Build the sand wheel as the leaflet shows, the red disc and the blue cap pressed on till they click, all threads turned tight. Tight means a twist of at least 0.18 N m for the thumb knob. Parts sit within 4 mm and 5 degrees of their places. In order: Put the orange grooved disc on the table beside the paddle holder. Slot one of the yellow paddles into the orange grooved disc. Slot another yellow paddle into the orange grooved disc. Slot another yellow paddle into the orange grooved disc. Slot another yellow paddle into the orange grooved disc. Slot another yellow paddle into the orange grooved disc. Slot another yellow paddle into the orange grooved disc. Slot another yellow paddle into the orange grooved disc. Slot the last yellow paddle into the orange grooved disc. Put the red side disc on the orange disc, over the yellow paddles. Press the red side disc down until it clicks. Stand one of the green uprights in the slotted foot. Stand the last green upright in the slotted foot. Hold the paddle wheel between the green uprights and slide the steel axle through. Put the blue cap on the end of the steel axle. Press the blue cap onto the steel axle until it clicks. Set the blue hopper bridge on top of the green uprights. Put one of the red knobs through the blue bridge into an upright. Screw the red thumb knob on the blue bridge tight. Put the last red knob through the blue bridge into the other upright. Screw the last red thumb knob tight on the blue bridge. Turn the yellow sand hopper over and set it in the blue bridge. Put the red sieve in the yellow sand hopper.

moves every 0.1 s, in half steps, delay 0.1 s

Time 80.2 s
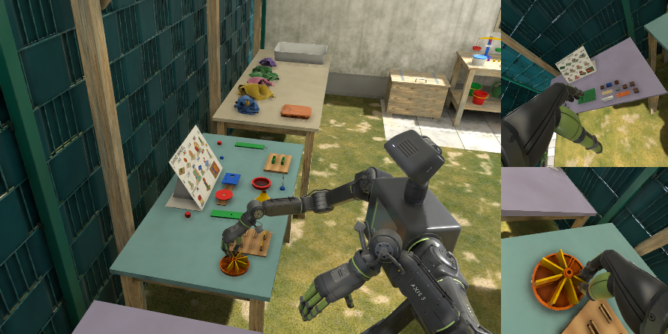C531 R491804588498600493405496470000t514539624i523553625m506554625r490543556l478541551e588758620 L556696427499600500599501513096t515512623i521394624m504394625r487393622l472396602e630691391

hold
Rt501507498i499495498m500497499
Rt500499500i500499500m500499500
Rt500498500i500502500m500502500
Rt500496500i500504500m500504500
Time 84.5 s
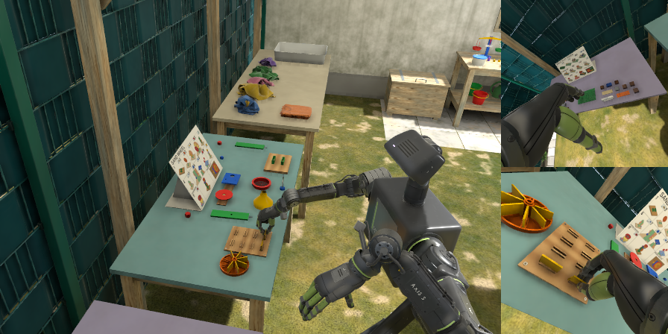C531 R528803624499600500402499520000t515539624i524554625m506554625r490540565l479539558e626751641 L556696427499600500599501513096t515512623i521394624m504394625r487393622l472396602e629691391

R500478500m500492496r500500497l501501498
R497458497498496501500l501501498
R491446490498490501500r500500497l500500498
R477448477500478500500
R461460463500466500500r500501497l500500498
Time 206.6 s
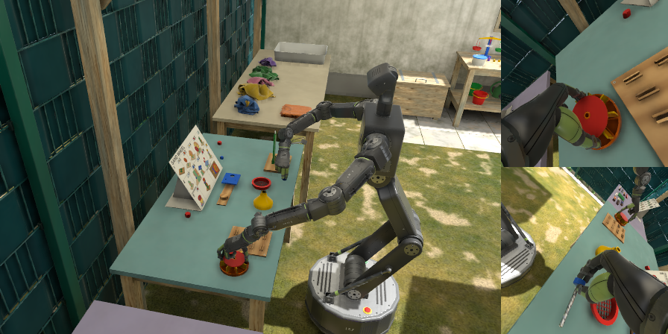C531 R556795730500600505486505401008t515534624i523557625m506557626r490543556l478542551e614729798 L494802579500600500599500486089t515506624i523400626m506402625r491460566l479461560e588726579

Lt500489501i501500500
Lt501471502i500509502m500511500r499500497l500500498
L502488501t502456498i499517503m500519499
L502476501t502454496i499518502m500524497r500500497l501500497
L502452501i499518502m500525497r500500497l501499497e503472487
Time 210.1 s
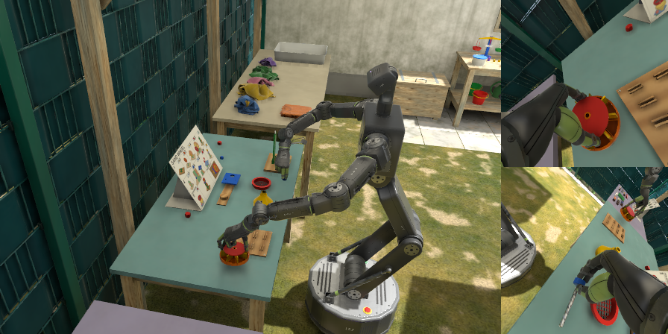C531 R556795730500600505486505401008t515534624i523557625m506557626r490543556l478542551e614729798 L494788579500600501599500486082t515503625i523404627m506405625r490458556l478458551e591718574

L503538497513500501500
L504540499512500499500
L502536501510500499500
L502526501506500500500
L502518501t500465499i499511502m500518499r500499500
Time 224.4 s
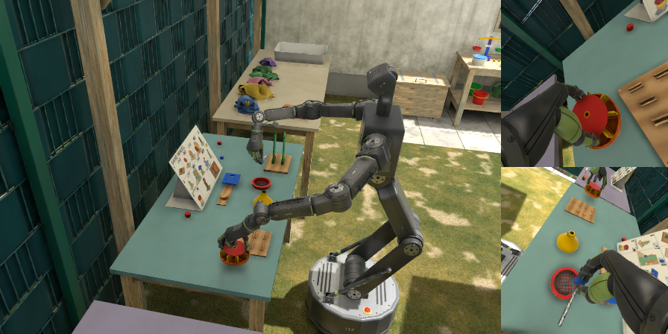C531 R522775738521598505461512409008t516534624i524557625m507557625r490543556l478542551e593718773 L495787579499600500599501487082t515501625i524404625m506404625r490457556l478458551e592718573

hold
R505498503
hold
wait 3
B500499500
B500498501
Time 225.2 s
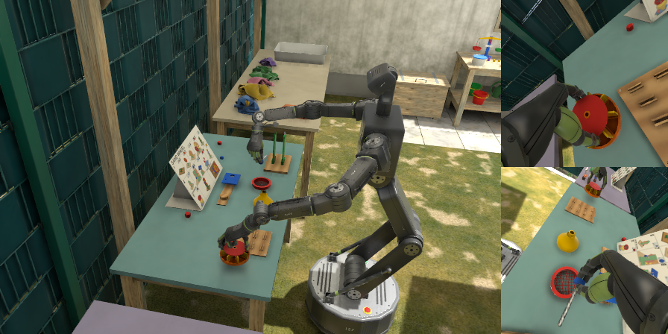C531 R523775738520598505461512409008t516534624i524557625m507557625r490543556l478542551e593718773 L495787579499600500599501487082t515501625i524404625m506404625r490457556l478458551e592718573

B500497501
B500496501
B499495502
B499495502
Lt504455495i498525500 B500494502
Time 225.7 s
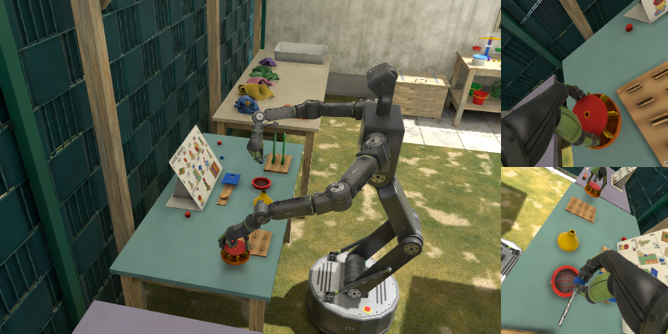C531 R523775739520598505462512409008t516534624i524557625m507557625r490543556l478542551e593718774 L496787580500600500599500488082t515501625i524404625m506404625r490457556l478458551e593718575

B500493502
B499492503
B499491503
B499491503
Rt500514496i499495499m498492496 B499491504
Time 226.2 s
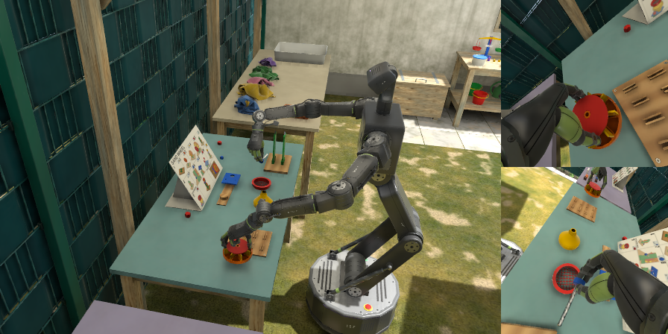C531 R523775742520598505462512408008t516534624i524557625m507557625r490543556l478542551e593718778 L498787582500600500599501489082t517501625i523404625m506404625r490457556l478458551e595718578

Lt501455494m500522498 B499490504
B500490504
B500490503
B499489503
B499489504
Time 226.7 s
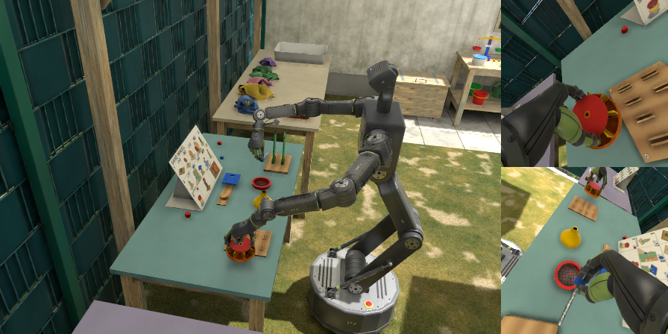C531 R524775745520598505464512408008t516535624i524558626m506557625r490543556l478542551e593718782 L501787585499600500599501490082t516501624i523404625m506404625r490457556l478458551e598718582

B499489504
Lt500455495 B499490504
Rt499514495i499493497m500492496 B499490504
B500490504
B500490503
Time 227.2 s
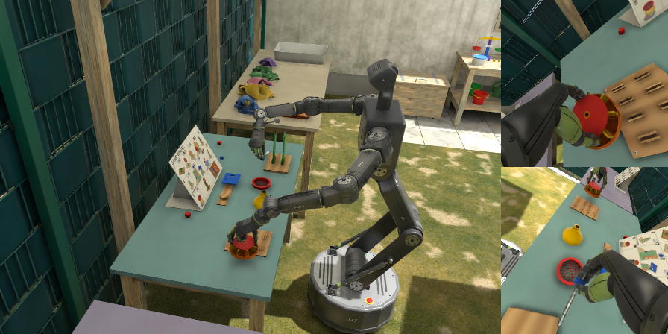C531 R525775749520598506465512407007t516535624i524558626m506557625r490543556l478542551e594718786 L504787588499600500600501491082t515501624i523404625m506404625r490457556l478458551e602718587

B499491503
Ri499495498 B499491503
B499492503
B500493503
B500494502
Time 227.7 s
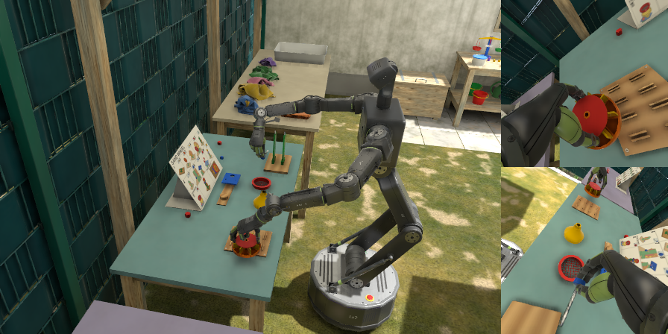C531 R526775752520598506466512407007t515534624i524557625m506557625r490543556l478542551e594718790 L507787591499600500600501493082t514501624i523404625m506404625r490457556l478458551e604718591

B500494502
B499495502
B499496502
B500497501
B500497500
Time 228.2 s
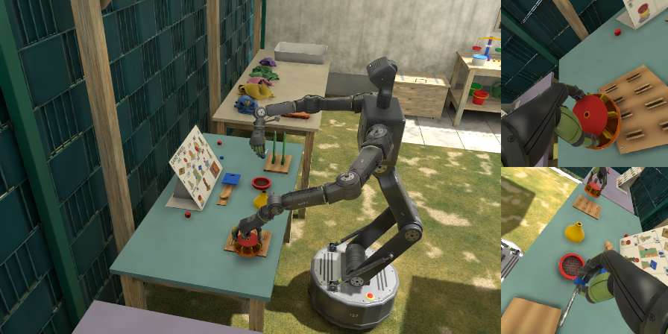C531 R526775753520598506467512406007t515534624i524557625m506557625r490543556l478542551e594718793 L508787593500600500600500493082t514501624i523404625m506404625r490457556l478458551e606718593

hold
hold
Lt503455495
B500499501
B500497502
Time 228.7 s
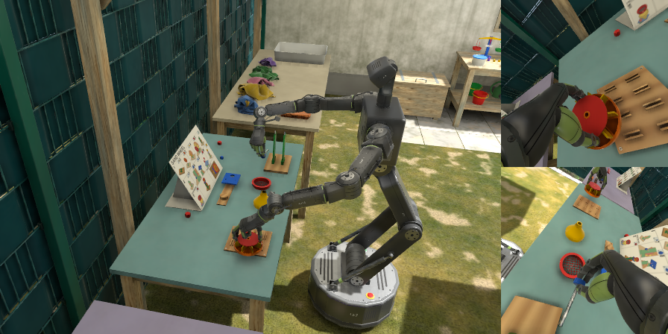C531 R526775754520598506467512406007t515534624i524557625m506557625r490543556l478542551e594718793 L508787593499600500600501493082t514501624i523404625m506404625r490457556l478458551e606718594

B500496502
B500495501
B499495501
B499494502
B499493503
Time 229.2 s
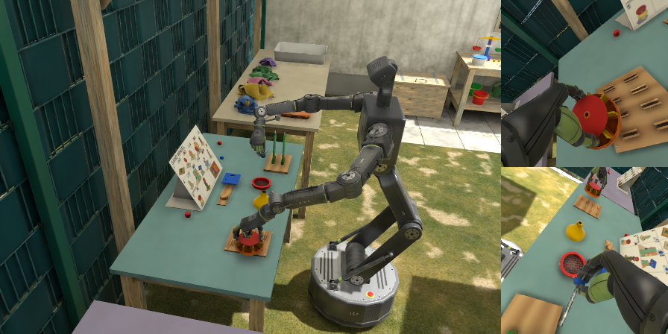C531 R526775756520598506468512406007t515534624i524557625m506557625r490543556l478542551e594718795 L510787595499600500600501494082t514501624i523404625m506404625r490457556l478458551e607718596

B500492503
B500492503
B499491503
B499491503
B499490503
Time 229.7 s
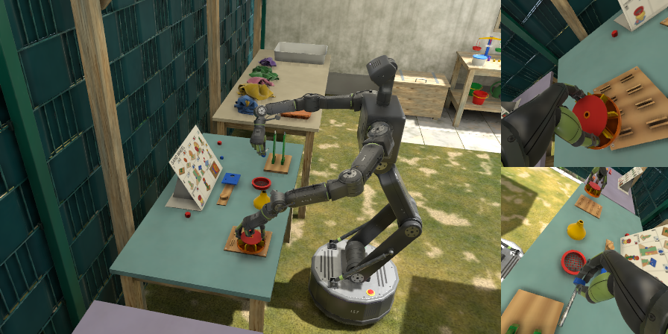C531 R527775758520598506469512406007t515534624i524557625m506557625r490543556l478542551e594718798 L512787597500600500600500495082t514501624i523404625m506404625r490457556l478458551e609718599

Lt504455495 B499490504
B499490504
B500490504
B500489504
B499489504
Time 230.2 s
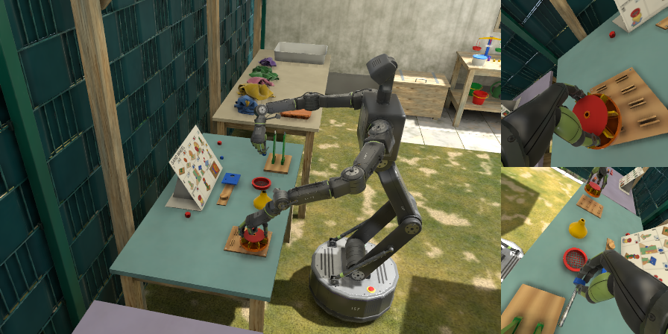C531 R528775761520598507470512405007t515534624i524557625m506557625r490543556l478542551e594718803 L515787600499600500600501496082t515501624i523404625m506404625r490457556l478458551e612718604

Rt501514495i498494498 B499489503
B499490503
B499490504
B499490504
B500490504
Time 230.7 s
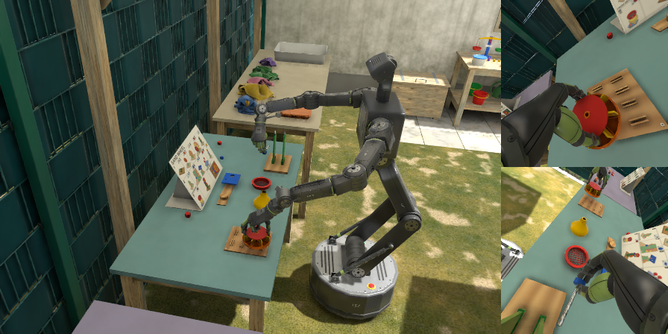C531 R528775765520598507471512405007t515534624i523557625m506557625r490543556l478542551e594718807 L518787604499600500600501498082t515501624i523404625m506404625r490457556l478458551e615718608

B500491503
B499492503
B499493502
B499493502
B500494502
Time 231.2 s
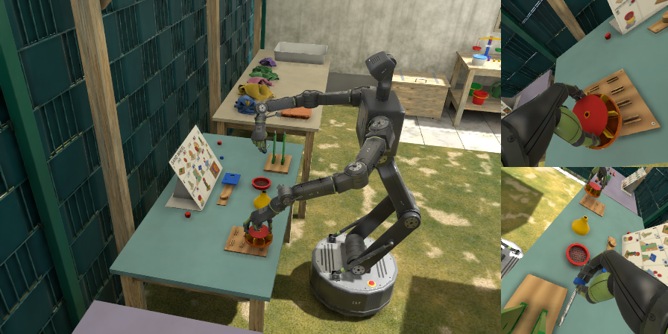C531 R529775768520598507472512405007t515534624i523557625m506557625r490543556l478542551e594718811 L520787606499600500600501499082t515501624i523404625m506404625r490457556l478458551e617718613

B500494503
B500495502
B500496501
hold
B499498501
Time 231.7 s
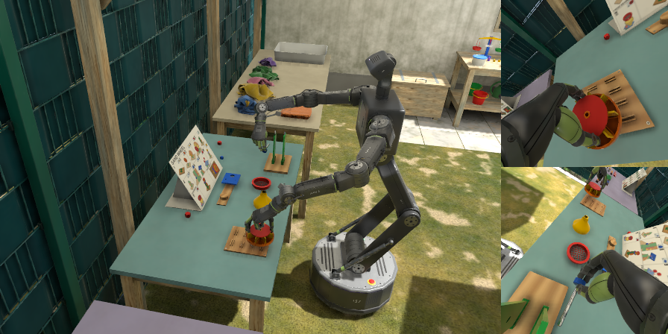C531 R529775770520598507473512405007t515534624i523557625m506557625r490543556l478542551e594718813 L521787608499600500600501500082t515501624i523404625m506404625r490457556l478458551e619718615

Lt501455495i499526500
hold
hold
B500498501
B500497501
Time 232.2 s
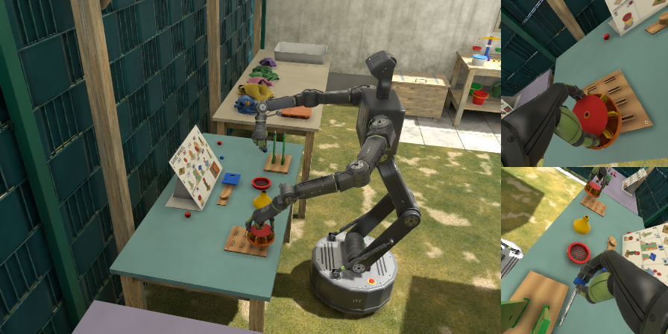C531 R529775770519598507473512404007t515534624i523557625m506557625r490543556l478542551e594718814 L522787608499600500600501500082t514501624i524404625m506404625r490457556l478458551e619718615

B500496501
B500495502
B500494502
B499493502
B499492502
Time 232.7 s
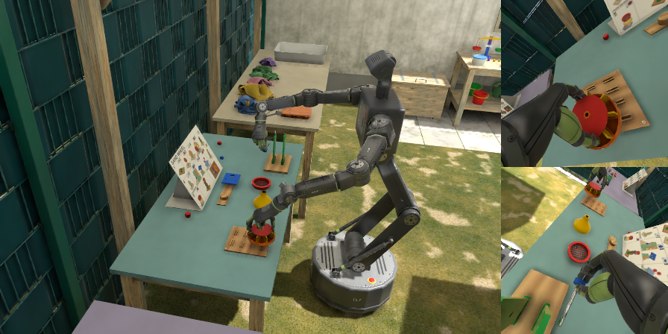C531 R529775772520598507474512404007t515534624i523557625m506557625r490543556l478542551e594718816 L523787610499600500600501501082t514501624i524404625m506404625r490457556l478458551e620718617

B500492503
B500492504
B499491504
Lt503455495 B499490503
B499490503
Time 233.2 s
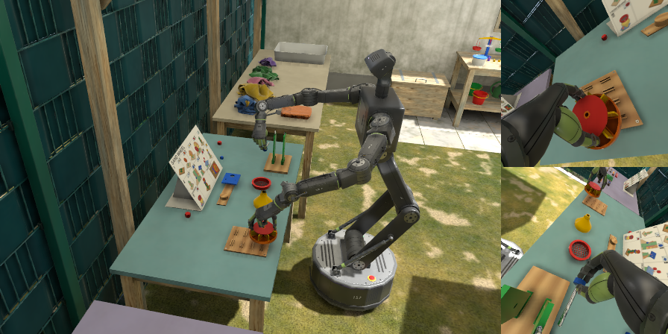C531 R529775774520598508475512404007t515534624i523557625m506557625r490543556l478542551e594718819 L525787612500600500600500502082t514501624i524404625m506404625r490457556l478458551e622718621

B499490504
Rt499514495m500493496 B499489504
B500489504
B500489504
B499490504
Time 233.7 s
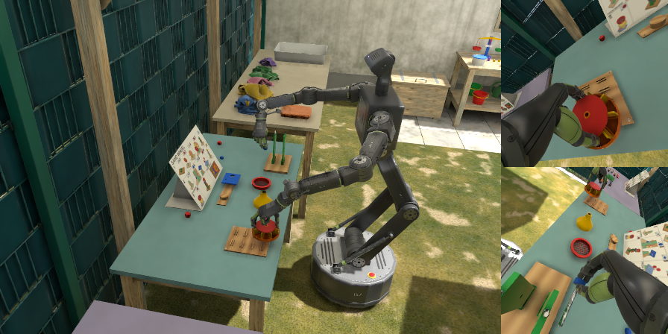C531 R530775778519598508476512404008t515534624i523557625m506557625r490543556l478542551e594718824 L528787616499600500600501503082t514501624i524404625m506404625r490457556l478458551e625718626

B499490503
B499490503
Lt504455495 B499490504
B499491504
B500491503
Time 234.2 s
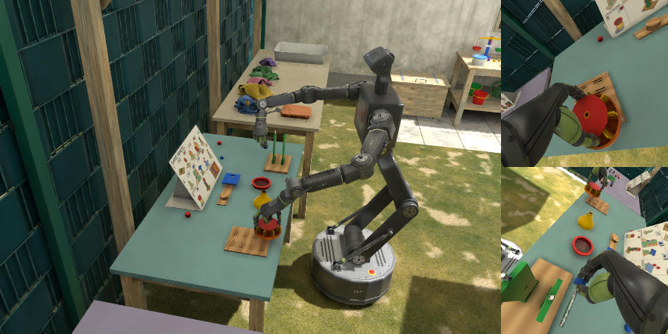C531 R530775782519598508478512403008t515534624i523557625m507557625r490543556l478542551e593718828 L530787620499600500600501505082t515501624i524404625m506404625r490457556l478458551e627718631

B500492502
B499492503
B499493503
B500494502
R505496503 B500495501
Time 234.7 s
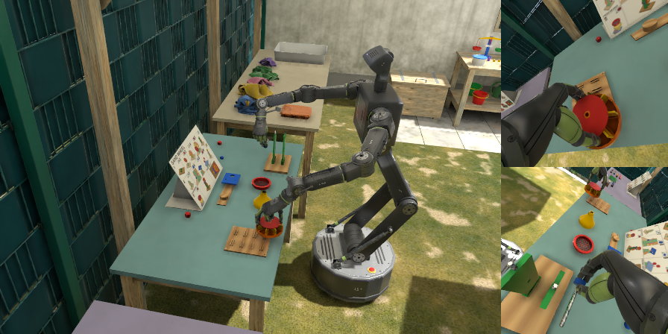C531 R530775784519598508479512403008t515534624i523557625m507557625r490543556l478542551e593718831 L532787622500600500600500506082t516502624i524404625m506404625r490457556l478458551e629718635

B499496502
B499496502
hold
Rt501514495m499493497
B500499500
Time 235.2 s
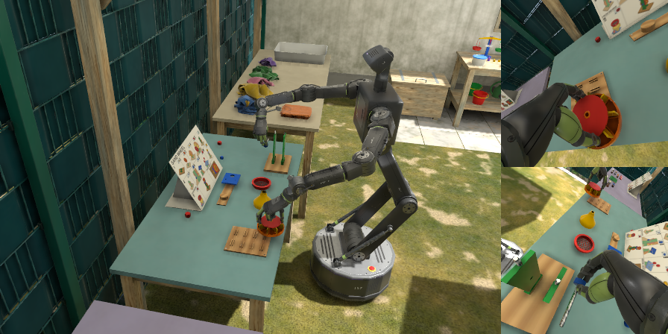C531 R531775786519598508479512403008t515534624i523557625m507557625r490543556l478542551e593718833 L534787624499600500600501506082t516502624i524404625m506404625r490457556l478458551e630718637

hold
B500499501
B500498501
B500496501
B500495501
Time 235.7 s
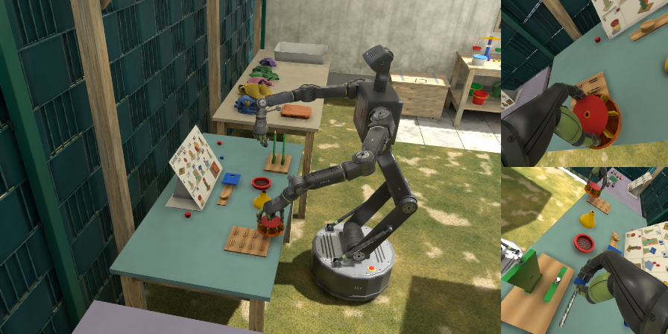C531 R531775786519598509479512403008t515535624i523557625m506557625r490543556l478542551e593718834 L534787624499600500600501506082t516502624i524404625m506404625r490457556l478458551e630718637

B500495502
B499494502
B499493503
B500493503
B500492503
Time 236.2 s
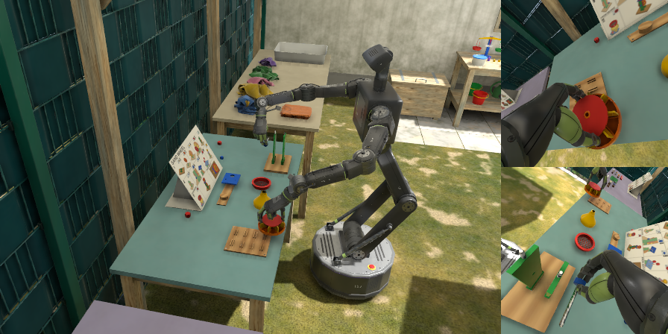C531 R531775788519598509480512403008t515535624i523557625m506557625r490543556l478542551e593718836 L535787626499600500600501507082t516502624i524404625m506404625r490457556l478458551e632718640

B499491503
Lt502455495i498526500 B499491503
B499490503
B499490503
B499490504
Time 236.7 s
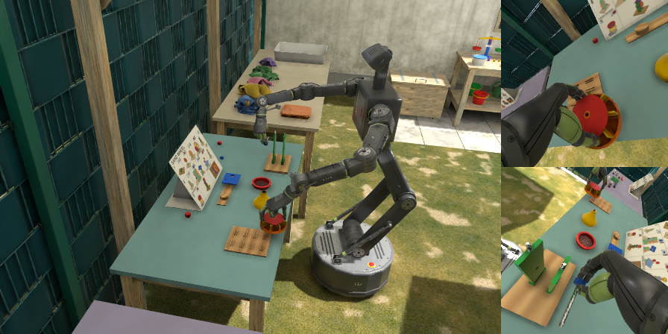C531 R531775791519598509481512403008t515535624i523557625m506557625r490543556l478542551e592718840 L537787630499600500600501508082t516502624i523404625m506404625r490457556l478458551e633718645

B500490504
B500489504
B499489504
B499489504
B499490504
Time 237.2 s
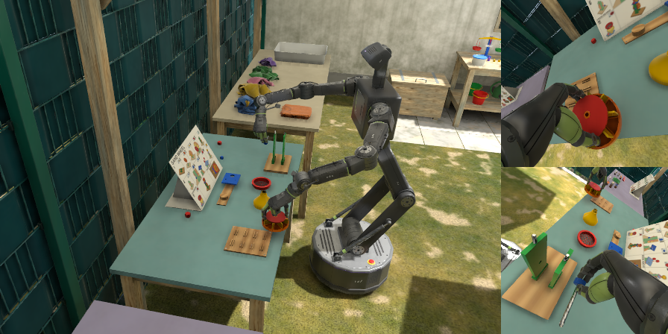C531 R531775795519598509483512402008t515535624i523557625m506557625r490543556l478542551e592718845 L539787633500600500600500510082t516502624i523404625m506404625r490457556l478458551e636718650

B499490503
B499490503
Lt501456495 B499490503
B500491504
B500492503
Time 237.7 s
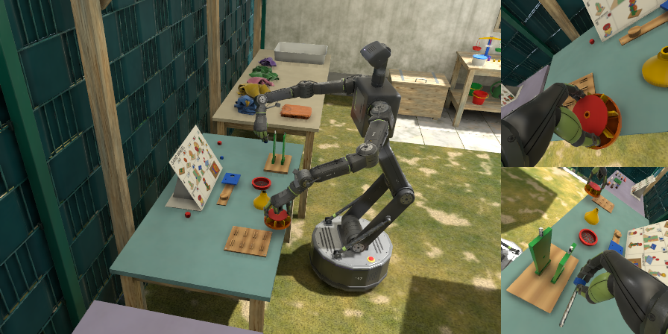C531 R531775798519598509484512402008t515535624i523557625m506557625r490543556l478542551e591718849 L542787637499600500599501511082t515502624i523404625m506404625r490457556l478458551e638718655

B499492503
B499493502
B500494502
B500495502
B499495502
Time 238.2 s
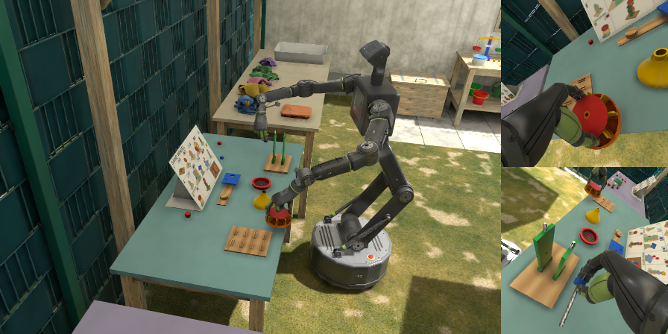C531 R531774801519598510485512402008t515535624i523557625m506557625r490543556l478542551e591718852 L544787640499600500599501512082t515502624i523404625m506404625r490457556l478458551e639718658

B499496501
B500497501
hold
hold
B500499500
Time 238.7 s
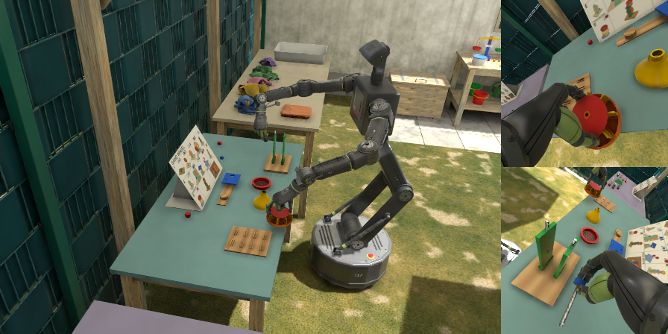C531 R531775802518598510485512402008t515535624i523557625m506557625r490543556l478542551e590718854 L545787641499600500599501513082t515502624i523404625m506404625r490457556l478458551e640718660

B500498501
B500497501
B500495502
B499494502
B499493503
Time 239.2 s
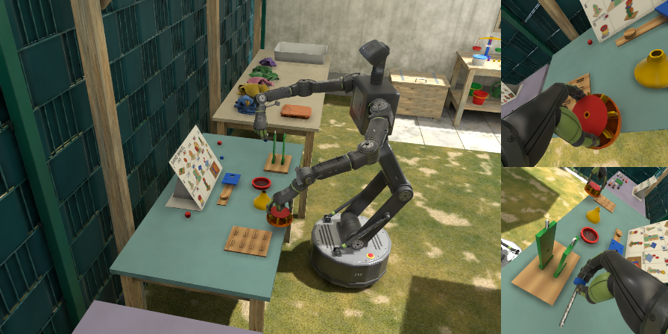C531 R531775803518598510486513402008t515535624i523557625m506557625r490543556l478542551e590718855 L545787642499600500599501513082t515502624i523404625m506404625r490457556l478458551e640718661

B499491503
B499490503
B499490503
B500490504
B500490504
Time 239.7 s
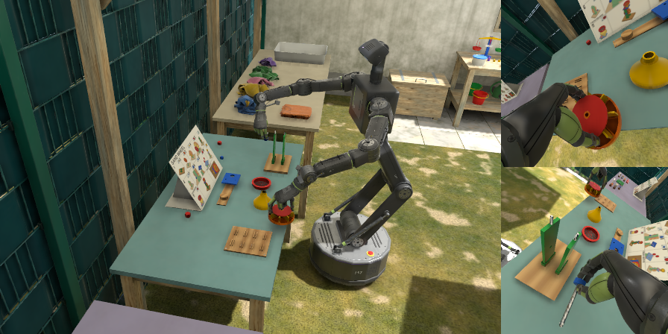C531 R531775806518598510487512402008t515535624i523557625m506557625r490543556l478542551e590718859 L547787645499600500599501514082t515502624i523404625m506404625r490457556l478458551e642718666

B499490503
B499491503
B499492503
B500492503
B500493503
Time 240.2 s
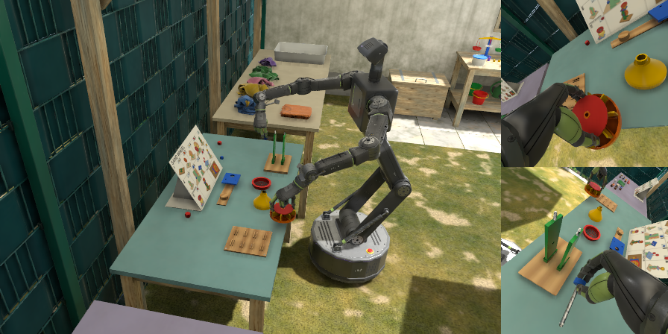C531 R531775809518598510488512401008t515535624i523557625m506557625r490543556l478542551e589718862 L549787648499600500599501515082t515502624i523404625m506404625r490457556l478458551e644718670

B500494502
B499496501
B499497501
hold
hold
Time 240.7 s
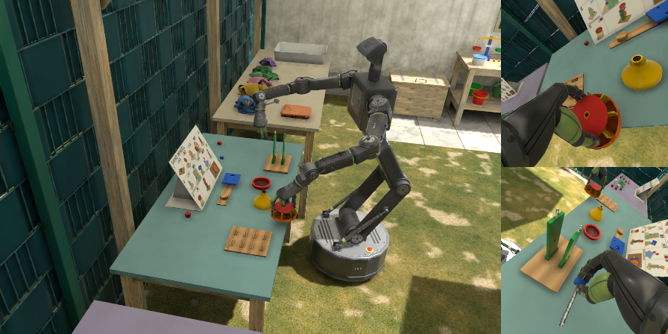C531 R531775811518598510489512401008t515535624i523557625m506557625r490543556l478542551e588718865 L550787650499600500599501516082t515502624i523404625m506404625r490457556l478458551e645718673

B500499500
B500498501
B500497501
B500496502
B500494502
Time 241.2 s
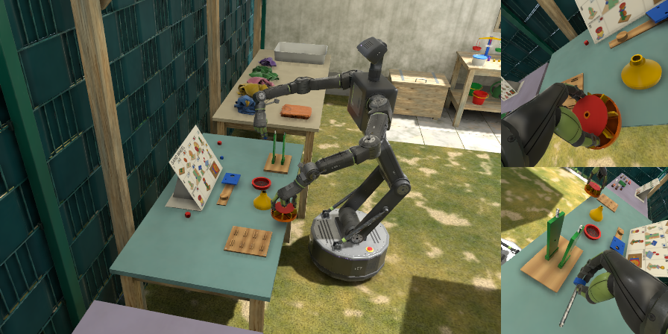C531 R531775812518598510489513401008t515535624i523557625m506557625r490543556l478542551e588718865 L550787651499600500599501516082t515502624i523404625m506404625r490457556l478458551e645718674

B500494502
B499493502
B499493503
B499492503
B500491503
